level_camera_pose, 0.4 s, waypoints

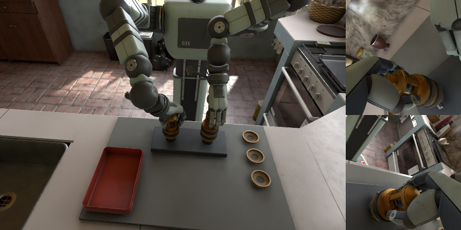R -2 503 491, 1 100 0, 75 -1 66, 34, tips 12 18 104, 18 65 105, 2 63 105, -10 57 102. L 129 475 484, 0 100 -1, -3 1 100, 34, tips 13 -18 104, 19 -65 105, 4 -64 105, -10 -58 102. Base. Camera 610, 1 69 73, 100 -1 0
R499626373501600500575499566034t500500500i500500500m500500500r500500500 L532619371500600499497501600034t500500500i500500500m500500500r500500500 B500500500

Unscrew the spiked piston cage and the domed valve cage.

R499626373501600500575500566037t500498500i501502500m500502500r500503500 L533619371500600500495500600038t499502500i499497500m500496500r500497500
